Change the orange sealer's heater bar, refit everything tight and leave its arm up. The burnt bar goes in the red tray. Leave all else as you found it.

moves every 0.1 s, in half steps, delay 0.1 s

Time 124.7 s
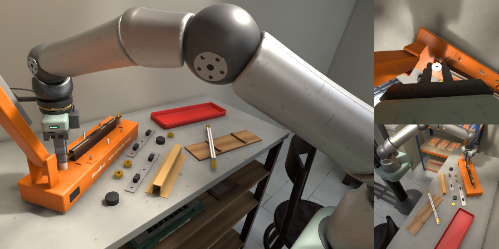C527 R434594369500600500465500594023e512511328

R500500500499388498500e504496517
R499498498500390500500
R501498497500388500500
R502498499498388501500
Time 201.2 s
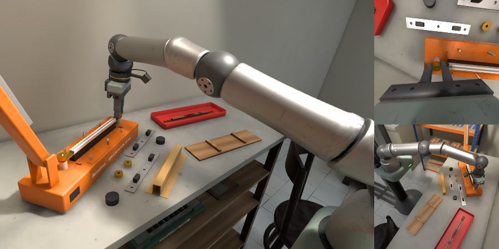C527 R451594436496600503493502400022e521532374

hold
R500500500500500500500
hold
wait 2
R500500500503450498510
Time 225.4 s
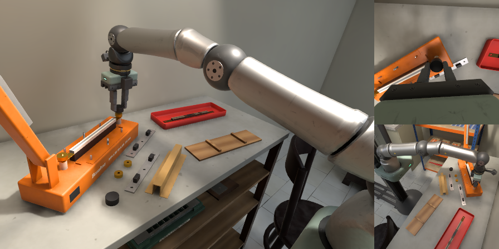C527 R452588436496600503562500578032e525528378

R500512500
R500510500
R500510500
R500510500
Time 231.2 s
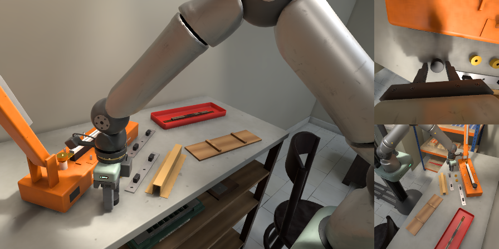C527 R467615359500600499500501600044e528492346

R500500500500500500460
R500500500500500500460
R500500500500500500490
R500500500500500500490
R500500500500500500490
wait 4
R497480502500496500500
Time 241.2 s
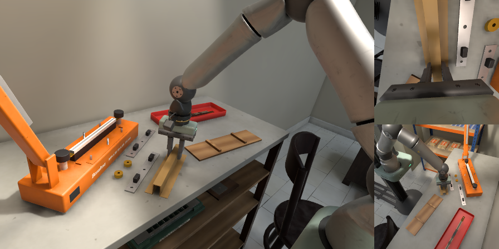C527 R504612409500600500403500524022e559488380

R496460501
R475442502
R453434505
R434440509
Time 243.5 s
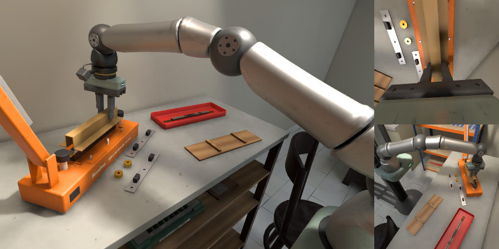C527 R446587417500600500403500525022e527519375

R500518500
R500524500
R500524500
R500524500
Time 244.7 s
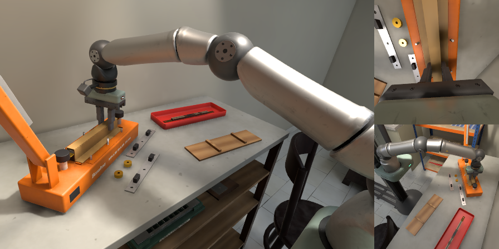C527 R446597417500600501403500525023e526522376

hold
R500502500
hold
hold
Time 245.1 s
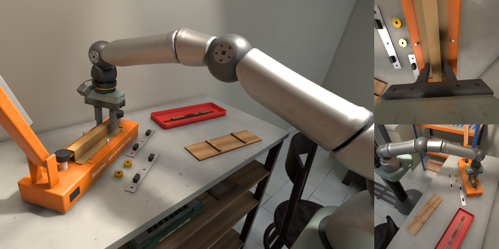C527 R446597417501600500403501525035e526523376

hold
R500482500
R501464502
R510454510
R523458523
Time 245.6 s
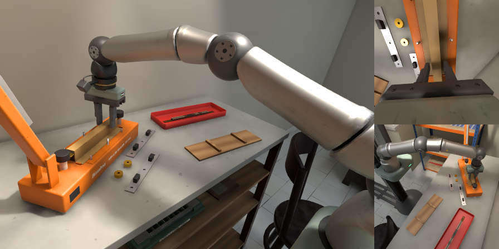C527 R446594417501600500403501525035e526521376

R546470546
R564484565498500501487
R571496575
R572506574
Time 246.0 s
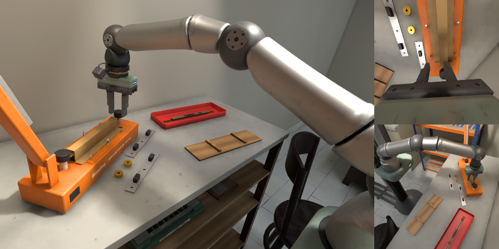C527 R456586426500600500403500525029e533515380

R571516573
R568528572
R555550559
R541568542
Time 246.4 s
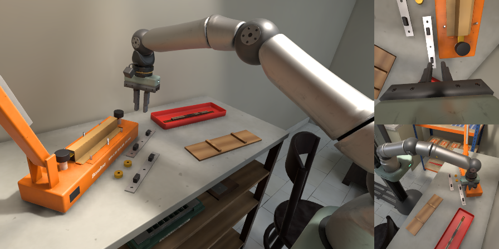C527 R472590443500600499403500525022e542514389

R522564521
R508546509
R501522502
hold
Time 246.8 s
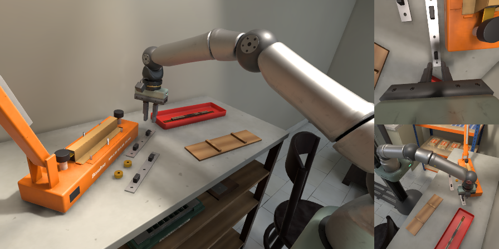C527 R478603448500600499403500525022e544520393

R500500500
hold
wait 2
R497512488
R495524479
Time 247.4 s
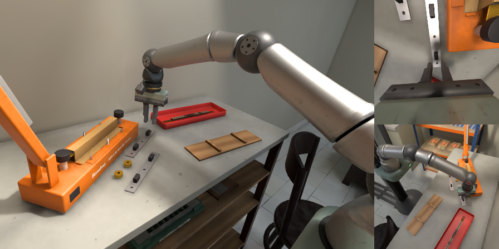C527 R478604449500600500403500525022e544520393

R497534485
R499538496
R499538498
R499530498
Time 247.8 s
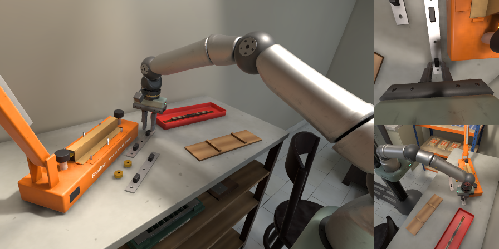C527 R477611446500600500403500525022e544521393

R500516500
R501504502
hold
R500500500500500500478
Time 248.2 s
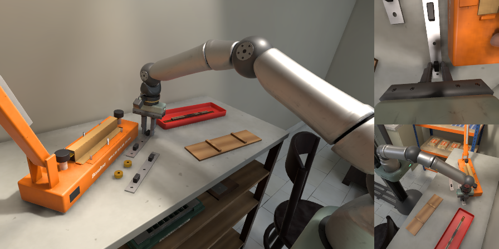C527 R477615446500600499403500525022e543523393

hold
hold
hold
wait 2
R500478500501500502500
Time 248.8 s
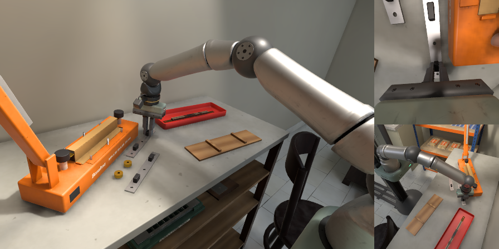C527 R477615446500600500403500525011e543523393

R499454498
R495428496
R486414490499500503500
R470410477
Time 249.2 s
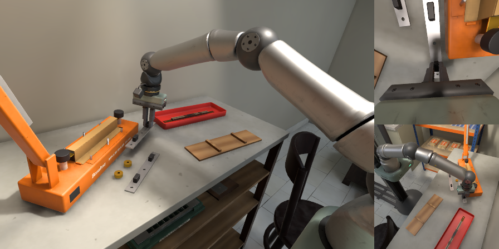C527 R476603445499600500403499525011e544518392

R456418464499500503500
R439438452501500504500
R431454445
R424462441501500502500
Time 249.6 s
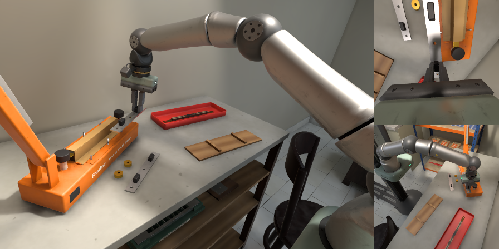C527 R465587436496600501403496525011e541512386

R421470437499500503500
R422482439501500504500
R423496444501500504500
R429522456501500504500
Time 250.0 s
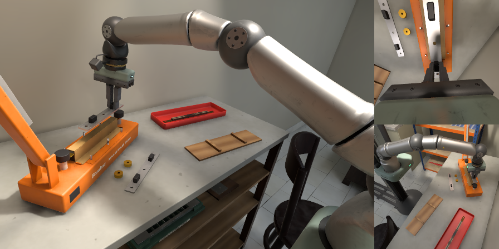C527 R448581423494600501403494525011e531516378

R443548473
R466552489499500503500
R483540497
R495518503501500502500
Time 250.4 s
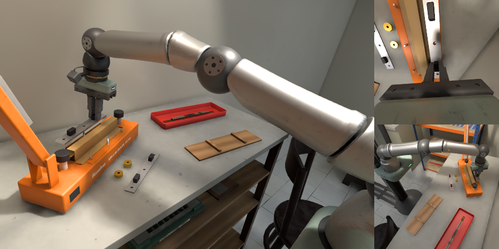C527 R437590418492600501403492525011e521529374

hold
R500500500
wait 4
R500500500
R500502500498500501500
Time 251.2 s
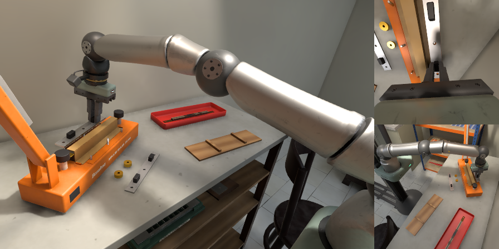C527 R437592418492600502403492525011e521531374

R501506502
R501508502
R500508500
R500508500
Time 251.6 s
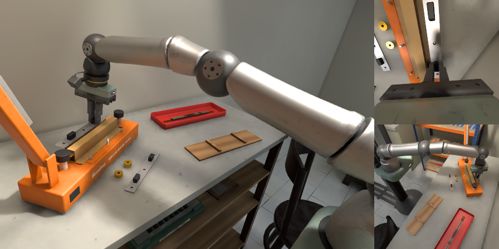C527 R437593418491600501404491525011e521531374

R500510500
R500510500
R500510500
R502510499
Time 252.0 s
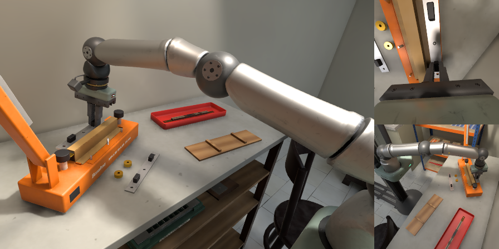C527 R437595418491600501404491525011e521532374

R502510499
R500508500
R500508500
R500510500
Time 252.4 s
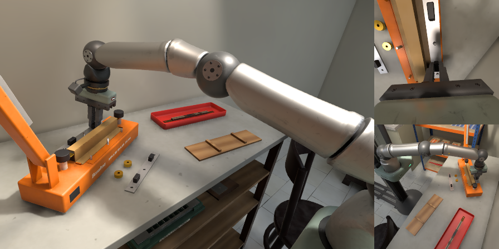C527 R437598418491600501404491525011e521532374

R501510502
R500510500
R500510500
R500500500
hold
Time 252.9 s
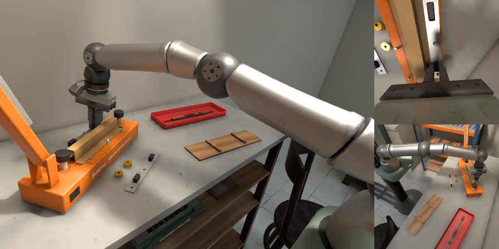C527 R437599418491600502404491525011e521532375

hold
hold
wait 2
R500500500500500500511
hold
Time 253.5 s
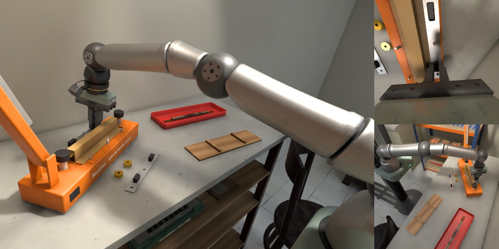C527 R437599418491600502404491525011e521532375

hold
hold
R500484500
R500468500
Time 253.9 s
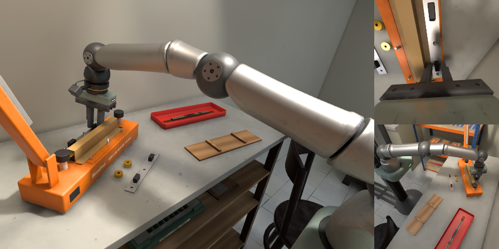C527 R437599418491600502404491525022e521532375

R502462499
R506464498
R525468495499500498500
R548476489499500496500
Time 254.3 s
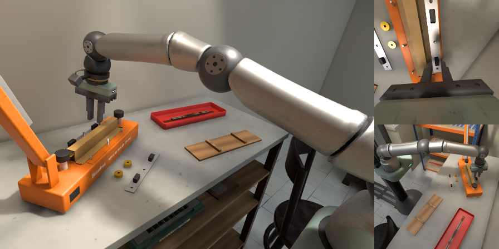C527 R438591418492600502403491525022e522529374

R572492485499500496500
R588512484499500496500
R595524484499500496500
R594530482498500494500
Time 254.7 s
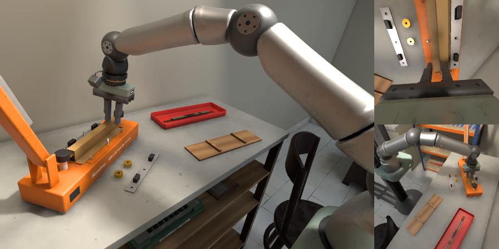C527 R455590415494600502403494525022e534508377

R592532483
R591532484498500497500
R588532484498500494500
R578534486
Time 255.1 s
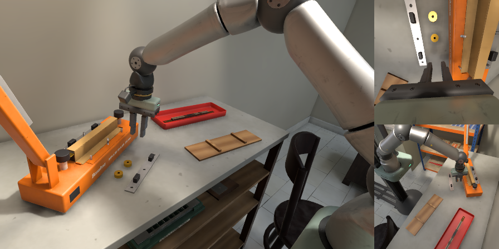C527 R475597411497600501403497525022e546495377

R554530490498498497500
R533524495
R515514497501500497500
R504504499
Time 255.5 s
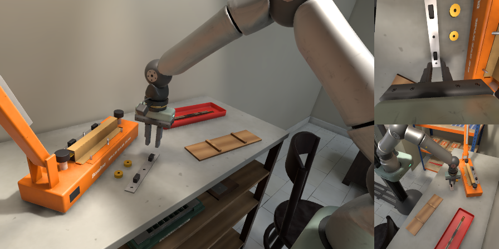C527 R486604409500600500403500524022e551491377

hold
hold
hold
R498512489
R495526479
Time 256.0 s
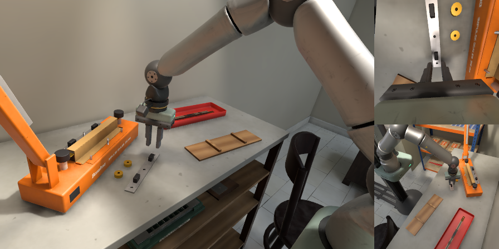C527 R486604409500600500403500525022e551491377

R496534483
R498538494
R500536500
R500530500
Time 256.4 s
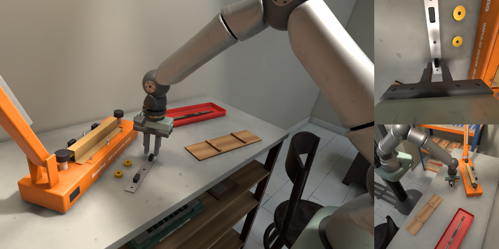C527 R485611406500600500403500525022e548494378

R500516500
hold
hold
R500500500498500501478
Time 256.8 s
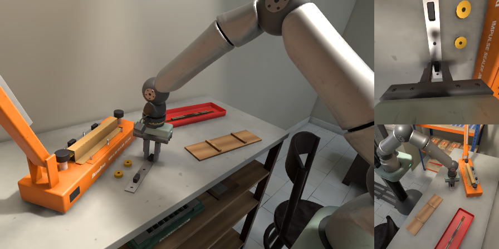C527 R485615406500600500403500525022e547496379

hold
hold
hold
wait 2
R496484501
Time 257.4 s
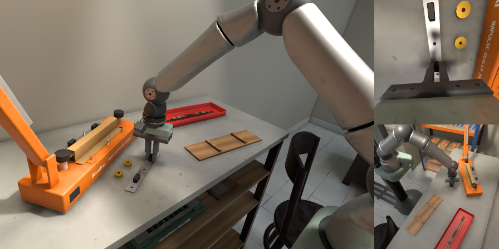C527 R485615406500600500403500525011e547496379

R488466503
R465450509
R442444515
R426442516
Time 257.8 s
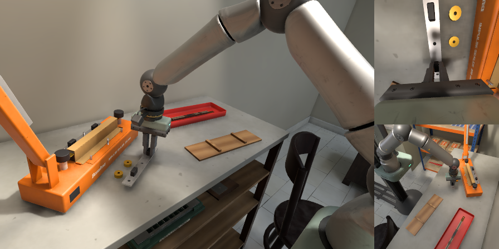C527 R483610407500600500403500525011e547495378

R420442518
R421446520
R426456519
R444474514
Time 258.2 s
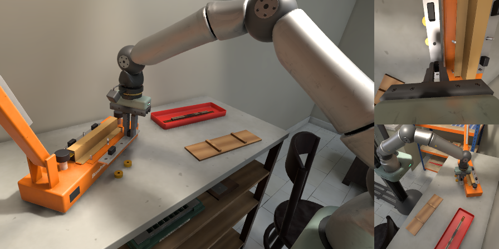C527 R465595411500600499403500525011e540501377

R465492509
R485500506
hold
hold
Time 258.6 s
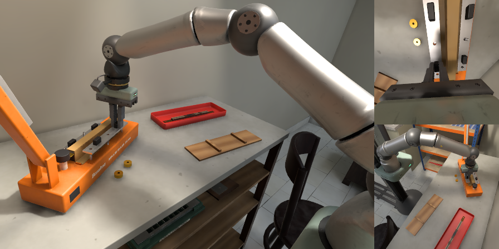C527 R456592414500600500403500525011e534508377

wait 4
R499500498
R499502498
R499506498
R502508499
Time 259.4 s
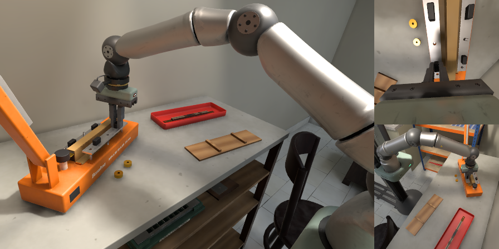C527 R456592413500600500403500525011e534508377

R502508499
R500508500
R500510500
R500510500
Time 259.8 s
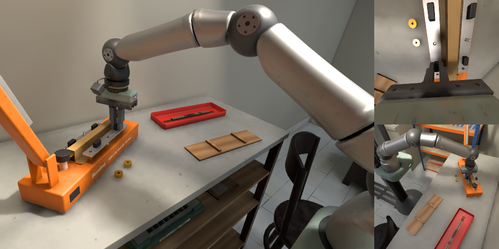C527 R456594413500600500403500525011e534508377

R500508500
R500508500
R500510500
R500510500
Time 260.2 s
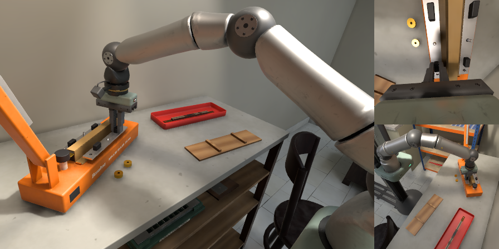C527 R456597413500600500403500525011e534509377

R500508500
R500508500
R500510500
R500510500
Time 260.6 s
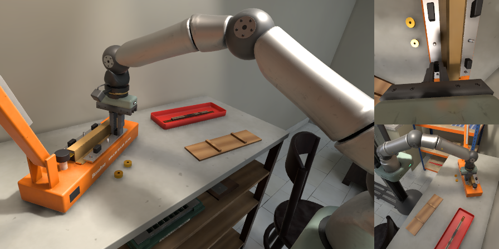C527 R456599413500600500403500525011e533510377

R500508500
hold
R500500500
hold
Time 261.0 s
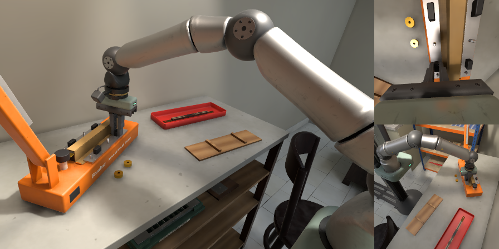C527 R456599413500600500403500525011e533510378

hold
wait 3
R500500500500500500511
hold
hold
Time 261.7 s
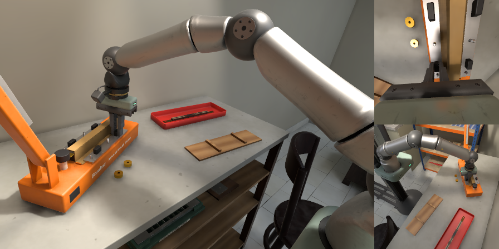C527 R456599413500600500403500525016e533510378

hold
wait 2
R500486500
R500470500
R499462498
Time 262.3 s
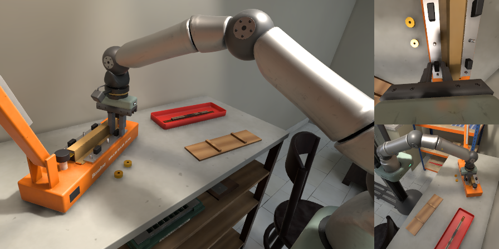C527 R456599413500600500403500525022e534510377

R502464496500496500500
R515478480500488500500
R529494464500480500512
R540508449500474500500
